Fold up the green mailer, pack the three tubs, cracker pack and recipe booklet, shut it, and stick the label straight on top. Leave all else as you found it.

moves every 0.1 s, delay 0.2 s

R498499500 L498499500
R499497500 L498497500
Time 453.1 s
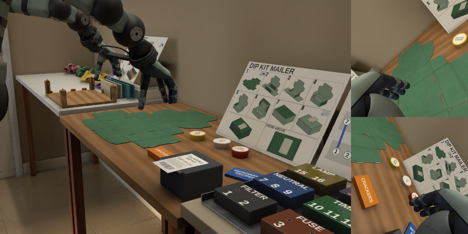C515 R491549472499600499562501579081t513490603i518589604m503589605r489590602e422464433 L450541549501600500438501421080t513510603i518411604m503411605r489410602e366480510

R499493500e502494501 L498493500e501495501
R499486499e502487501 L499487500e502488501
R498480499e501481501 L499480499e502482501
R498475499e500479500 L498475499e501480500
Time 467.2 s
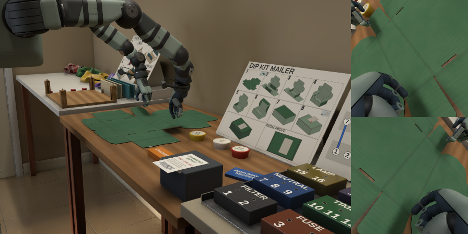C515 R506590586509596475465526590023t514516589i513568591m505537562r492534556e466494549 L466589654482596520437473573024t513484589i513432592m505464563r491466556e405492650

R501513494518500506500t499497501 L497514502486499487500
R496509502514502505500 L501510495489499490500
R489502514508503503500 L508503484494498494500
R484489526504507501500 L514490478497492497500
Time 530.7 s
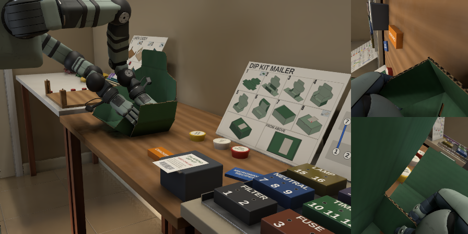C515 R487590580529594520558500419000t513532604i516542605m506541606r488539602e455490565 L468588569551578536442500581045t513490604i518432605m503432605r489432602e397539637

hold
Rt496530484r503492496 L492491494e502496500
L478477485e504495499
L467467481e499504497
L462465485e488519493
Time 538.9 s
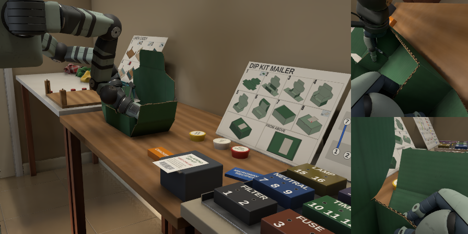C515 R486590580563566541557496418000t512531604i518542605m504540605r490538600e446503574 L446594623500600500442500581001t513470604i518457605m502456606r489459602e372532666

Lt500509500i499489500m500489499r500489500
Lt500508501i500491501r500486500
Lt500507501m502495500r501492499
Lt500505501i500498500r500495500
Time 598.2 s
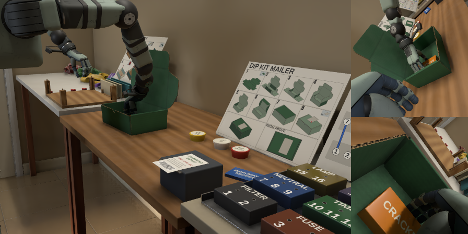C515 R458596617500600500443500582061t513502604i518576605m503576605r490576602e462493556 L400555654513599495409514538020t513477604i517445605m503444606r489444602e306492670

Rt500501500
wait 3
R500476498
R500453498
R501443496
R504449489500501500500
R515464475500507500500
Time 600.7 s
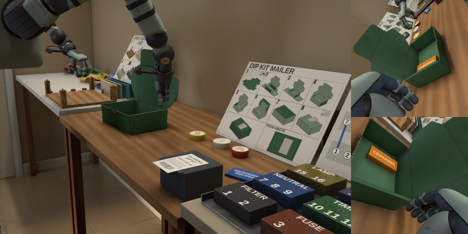C515 R491568566500600500497500600061t513503604i518576605m503576605r490577602e466464510 L400555654513599495409514538020t513477604i517445605m503444606r489444602e306492670

B506486505
B512472511
B517460515
B520451518
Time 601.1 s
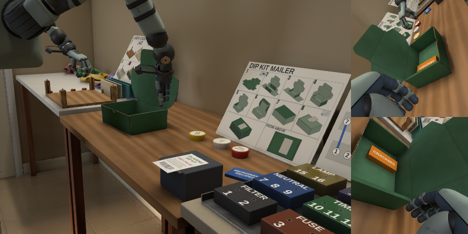C515 R492567566500600500497500600061t513503604i518576605m503576605r490577602e468464509 L401555654513599495409514538020t513477604i517445605m503444606r489444602e307492668

B522447519
B521449519
B518458516
B513470512
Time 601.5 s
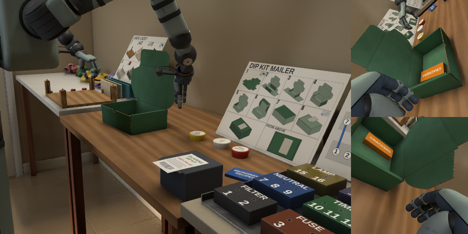C515 R509568560500600500492500600061t513503604i518576605m503576605r490577602e487464502 L414555643513599496407514533020t513477604i517445605m503444606r489444602e319493654

B507484506
hold
hold
hold
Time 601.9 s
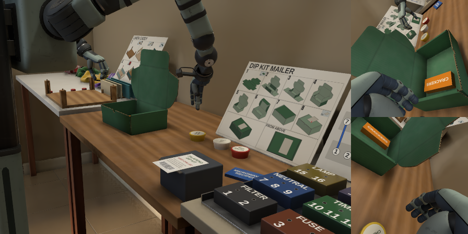C515 R522568556499600501488499599061t513503604i518576605m503576605r490577602e501464498 L423555636513599496405513530020t513477604i517445605m503444606r489444602e326492643

hold
hold
hold
hold
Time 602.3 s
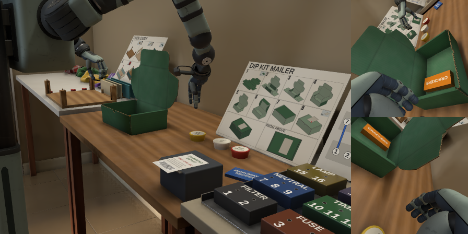C515 R520568557500600500488500599061t513503604i518576605m503576605r490577602e501464499 L422555637513599496406514530020t513477604i517445605m503444606r489444602e326492644

hold
R499501500
R503511504t500497500i500504500m500503500r500503500
R507522508t500493500i500507500m500507500r500507500
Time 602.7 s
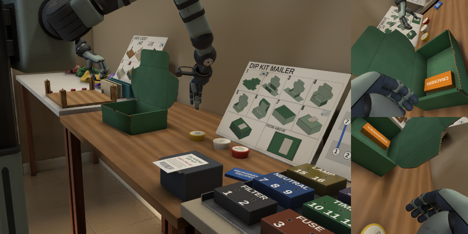C515 R521568557500600500488500599061t513503604i518576605m503576605r490577602e501464498 L423555636513599496406514530020t513477604i517445605m503444606r489444602e327492644

R509529511t500492500i500507500m500508500r500508500
R508527510i500505500
R505517506
hold
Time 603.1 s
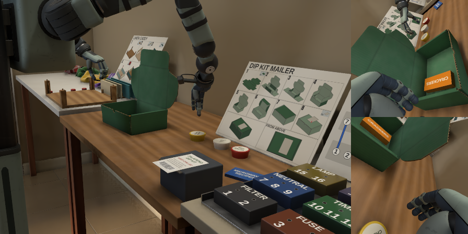C515 R523576560500600500488500599073t513497604i518582605m503582605r490582602e504471503 L422555636513599496406514530020t513477604i517445605m503444606r489444602e327492644

hold
hold
R496509495
R493519493
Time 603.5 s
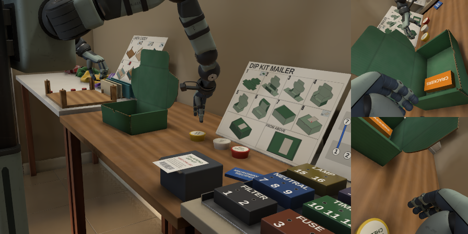C515 R525580562500600500488500599078t513494604i518584605m503584605r490585602e505475505 L422555636513599496406514530020t513477604i517445605m503444606r489444602e327492644

R494522494
R497519496
R498517498
R499517499
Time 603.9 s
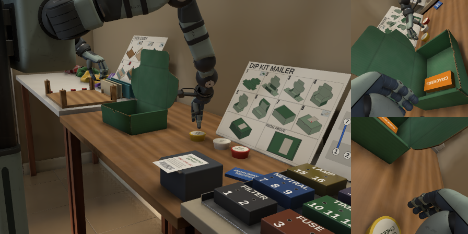C515 R523586560500600500488500599078t513494604i518584605m503584605r490585602e506479506 L422555636513599496406514530020t513477604i517445605m503444606r489444602e327492644

R499516499
R500515499
R499509500
R499503500
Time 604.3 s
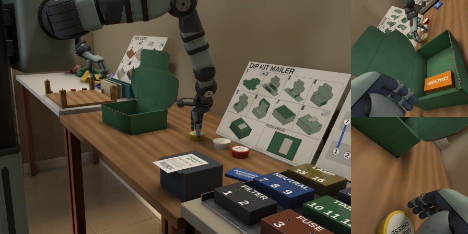C515 R522594560500600500488500599078t513494604i518584605m503584605r490585602e507486507 L422555636513599496406514530020t513477604i517445605m503444606r489444602e327492644

hold
hold
Rt500502500i500498500m500499500r500499500
Rt500506500i500495500m500495500r500496500
hold
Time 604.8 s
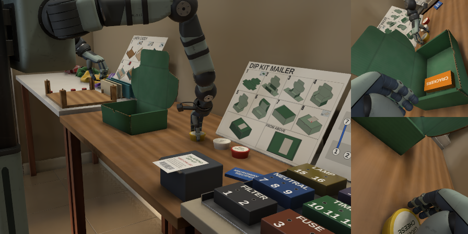C515 R522596560500600500488500599078t513494604i518584605m503584605r490585602e508488508 L422555636513599496406514530020t513477604i517445605m503444606r489444602e327492644

Rt500505500i500496500m500495500r500496500
Rt500505500i500496500m500495500r500496500
Rt500506500i500495500m500495500r500496500
Rm500495500r500496500
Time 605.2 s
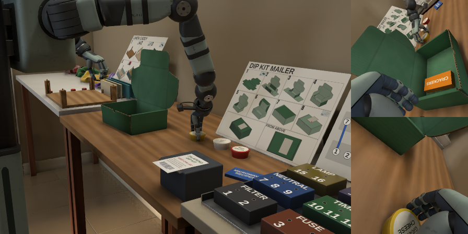C515 R522596560500600500488500599066t513500604i518579605m503579605r490581602e508488508 L422555636513599496406514530020t513477604i517445605m503444606r489444602e327492644

Rt500505500i500495500m500495500r500495500
Rt500505500i500495500m500495500r500495500
Rt500505500i500495500m500495500r500495500
Rt500499500i500495500m501500500r500495500
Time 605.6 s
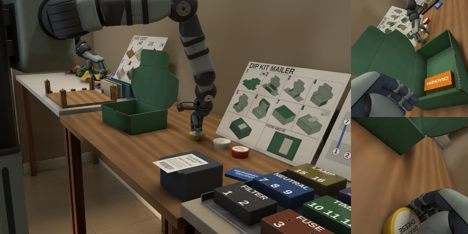C515 R522596560500600500488500599055t513506604i518573605m503573605r490575602e508488508 L422555636513599496406514530020t513477604i517445605m503444606r489444602e327492644

Rt500504500i500498500m500499500r500494500
Rt500515499i500494500m500496499
Rt501526497i500489499m500493499
Rt502528495i500487498m500492498r500496499
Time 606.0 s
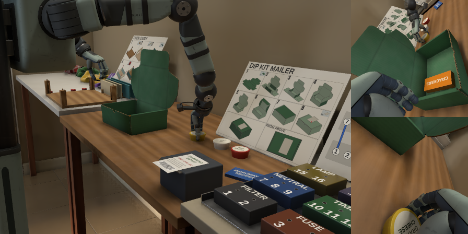C515 R522596560500600500488500599053t513506604i518570605m503573606r490569602e508488508 L422555636513599496406514530020t513477604i517445605m503444606r489444602e327492644

R500498499i499485498m500490498
R500493499t501526495i499485498
R499486499r500496500
R499478499m501490499
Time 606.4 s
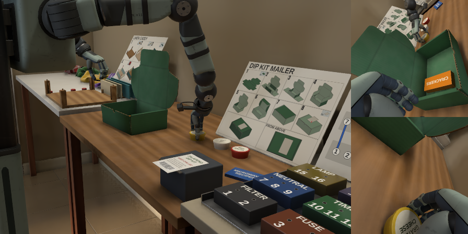C515 R522596560500600500488500599049t514510605i518570605m503572605r489568602e508488508 L422555636513599496406514530020t513477604i517445605m503444606r489444602e327492644

R499471499
R499468499
R499471499
R500482499
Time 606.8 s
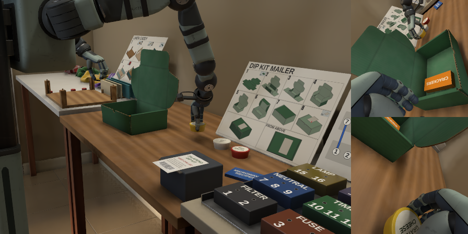C515 R522586560500600500488500599049t514509605i518570605m503572605r489568602e506480506 L422555636513599496406514530020t513477604i517445605m503444606r489444602e327492644

R500493499
R500499499
Rt499526494r501495499
hold
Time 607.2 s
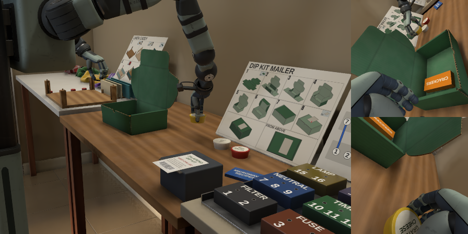C515 R522580560500600500488500599049t514509605i518570605m503572605r489568602e505474504 L422555636513599496406514530020t513477604i517445605m503444606r489444602e327492644

hold
hold
R499500499
R499500499
hold
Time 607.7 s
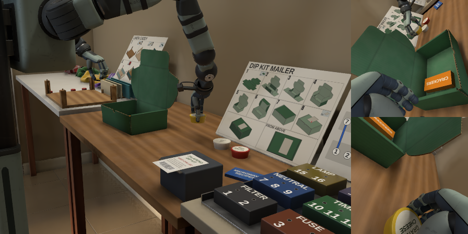C515 R522580560500600500488500599049t513509604i518569605m503572605r489567602e505474504 L422555636513599496406514530020t513477604i517445605m503444606r489444602e327492644

R499499499
hold
R495490500
R489473501500498500500e492477494
R477468504500496499500e489472495
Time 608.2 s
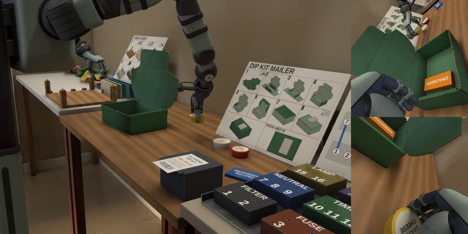C515 R522580560500600500488500599049t513509604i518569605m503572605r489568602e505474504 L422555636513599496406514530020t513477604i517445605m503444606r489444602e327492644

R462477507500493500500e490477502
R453489511500491500500e492484510
R451494514500490500500e493489516
R454496518500490500500e493493521
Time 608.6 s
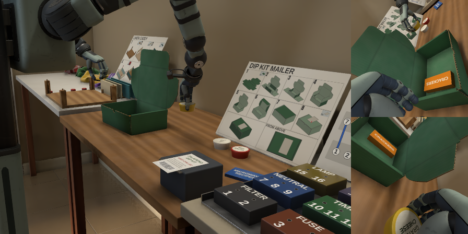C515 R510570562500600500481500598049t513509604i518569605m503572605r490568602e501464503 L422555636513599496406514530020t513477604i517445605m503444606r489444602e327492644

R457498525500489500500e493497528
R462501532500489500500e493502534
R467503537500489501500e493507537
R472504541500489501500e492510538
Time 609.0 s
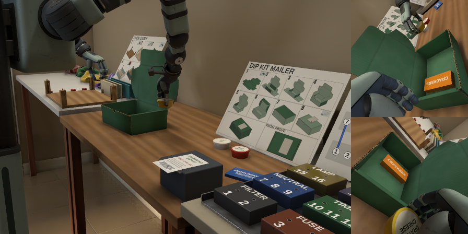C515 R491569572501600500466500594049t513509604i518569605m503572605r489568602e498460512 L422555636513599496406514530020t513477604i517445605m503444606r489444602e327492644

R474505543500489500500
R476505543500489500500
R476505543501489500500
R481504533501492500500
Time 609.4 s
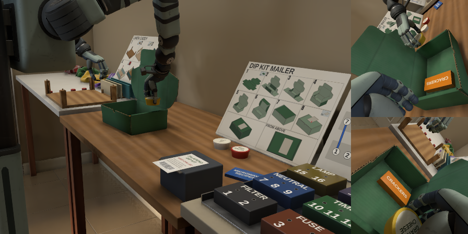C515 R480571590500600499451501587049t513509604i518569605m503572605r489568602e494464528 L422555637513599496406514530020t513477604i517445605m503444606r489444602e327492644

R490502515501496500500
R498499502
hold
hold
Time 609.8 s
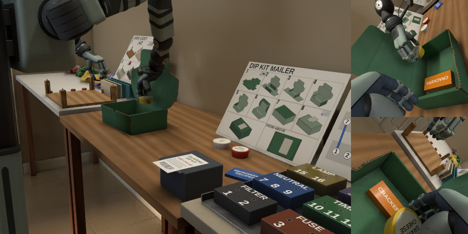C515 R474573601500600500443500582049t513509604i518569605m503572605r489568602e490469539 L422555637513599496406514530020t513477604i517445605m503444606r489444602e327492644

hold
Rt499526495r501496500
R501500499
hold
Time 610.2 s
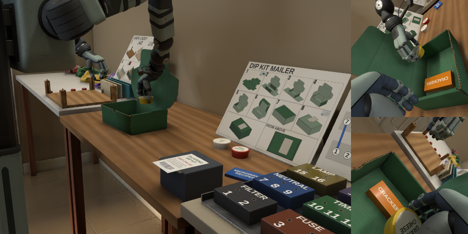C515 R474573601500600500443500582049t513509604i518569605m503572605r489568602e490469539 L422555636513599496406514530020t513477604i517445605m503444606r489444602e327492644

hold
hold
hold
R501512499
R503525499
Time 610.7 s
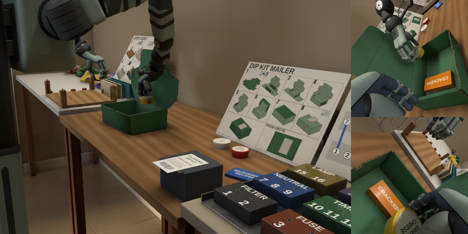C515 R474573601500600500443500582049t512509604i518569605m503572605r490568602e490469539 L422555636513599496406514530020t513477604i517445605m503444606r489444602e327492644

R502533499
R501533499
R500531498
R500528498
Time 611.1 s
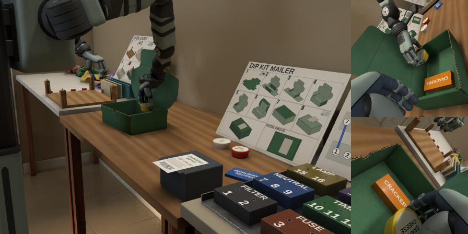C515 R475582601500600500443500582049t512509604i518569605m503572605r490568602e492476542 L422555637513599496406514530020t513477604i517445605m503444606r489444602e327492644

R500521499
R500515499
R500507499
Rt501526495
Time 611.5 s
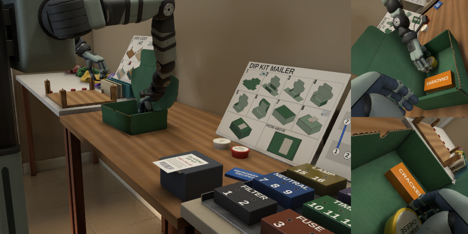C515 R475594601500600500443500582049t512509604i518569605m503572605r490568602e492487544 L422555637513599496406514530020t513477604i517445605m503444606r489444602e327492644

hold
R499499498
Rt501520497i499489499m500492499r501496499
Rt500507500i500496500m500497500r500499500
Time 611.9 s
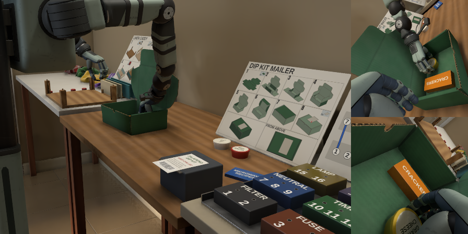C515 R475596601500600500443500582049t512509604i518569605m503572605r490568602e492489545 L422555637513599496406514530020t513477604i517445605m503444606r489444602e327492644

Rt500499500i500501500m500501500r500501500
hold
Ri500501500m500501500r500501500
Rt499500500i500501500m500501500r500502500
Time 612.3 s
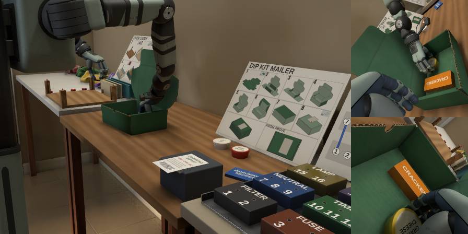C515 R475596601500600500443500582051t512507604i518570605m503572606r490568602e492489545 L422555637513599496406514530020t513477604i517445605m503444606r489444602e327492644

Rt500498500i500503500m500503500r500504500
Rt500493500i500507500m500507500r500508500
Rt501490500i500509500m500509500r500510500
Rt501492500
